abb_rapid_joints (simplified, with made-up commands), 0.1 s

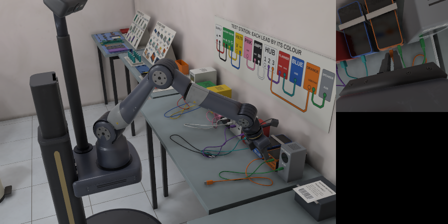R joints 37 49 60 20 52 -48, 611 -338 862, 44 1 -90, 2 -100 0, 11. Torso joints 385. Base. Camera -89 -1303 1638, 27 85 -45, 95 -32 -4
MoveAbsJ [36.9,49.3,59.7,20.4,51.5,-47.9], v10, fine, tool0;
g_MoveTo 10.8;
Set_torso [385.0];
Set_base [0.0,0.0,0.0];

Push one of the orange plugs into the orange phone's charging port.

MoveAbsJ [36.6,50.1,59.4,22.6,49.3,-49.2], v100, fine, tool0;
g_MoveTo 0.0;
Set_base [-0.3,0.0,0.0];
